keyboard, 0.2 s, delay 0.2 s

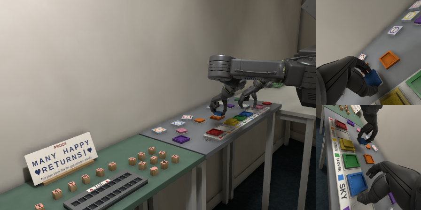R 468 494 1540, 0 100 0, -100 0 7, 52, tips 13 7 105, 20 71 105, 5 71 105, -9 34 55, -18 33 50. L 293 488 1445, 0 100 0, 77 0 -64, 37, tips 13 -14 105, 20 -63 105, 5 -64 105, -8 -36 47, -19 -35 42. Base. Camera 555, -1 29 96, 100 5 0

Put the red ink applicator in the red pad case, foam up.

R> d32 w37 e7 L> d41 w23 x15
